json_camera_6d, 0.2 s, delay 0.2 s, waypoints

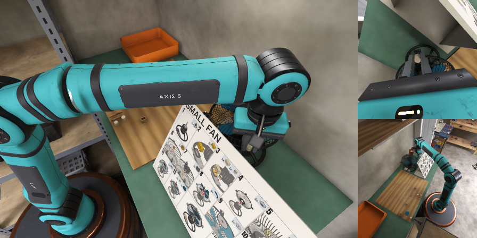R 189 73 521, 5 67 74, -98 -12 17, 17. Base. Camera 637, -5 -67 -74
{"arm": {"position": [0.189, 0.073, 0.521], "rotation": [-0.201, 0.737, -0.646, -0.979, -0.120, 0.167], "gripper": 0.017}, "base": [0.000, 0.000, 0.000]}

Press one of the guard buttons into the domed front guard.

{"arm": {"position": [0.188, 0.074, 0.524], "rotation": [-0.201, 0.737, -0.645, -0.979, -0.120, 0.167], "gripper": 0.000}, "base": [0.000, 0.000, 0.000]}
